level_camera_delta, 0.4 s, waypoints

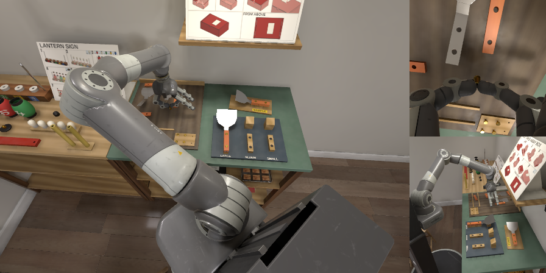R -178 704 667, 3 100 1, 99 -3 10, 0, tips 0 -14 158, 30 117 164, 0 10 160, -30 116 164. Base. Head -40 56. Camera 771, 0 83 56, 100 0 0

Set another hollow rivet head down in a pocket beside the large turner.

R571474458500505493499t500503498i500495504m500496498r500497502 B500500500
